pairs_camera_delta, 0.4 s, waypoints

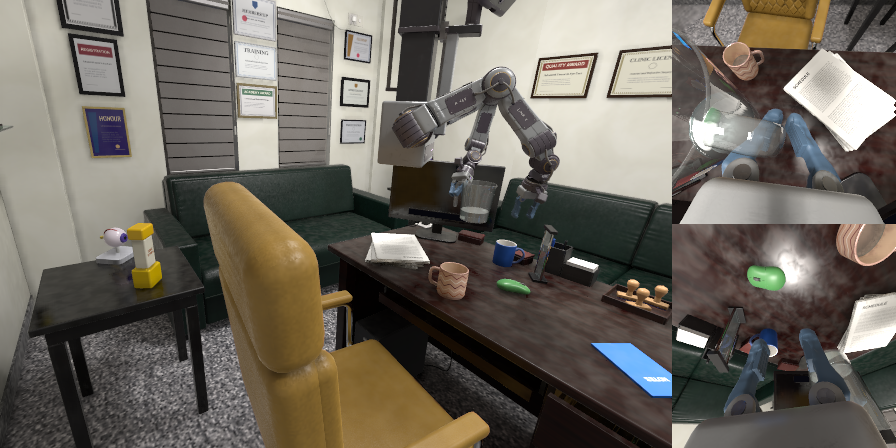R 614 -34 1071, -5 85 52, -100 -4 -4, 34. L 480 -126 1322, -51 82 -26, -51 -4 86, 4. Base. Camera 578, 4 -95 -32

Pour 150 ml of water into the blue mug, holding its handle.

R: position x=+0 y=+0 z=+1 rotation rx=+0.1 ry=+0.1 rz=-0.1 | L: position x=+0 y=-1 z=+0 rotation rx=-0.5 ry=+0.2 rz=-0.3 grip=-4 | base forward=+38 left=-44 turn_left=+14.6
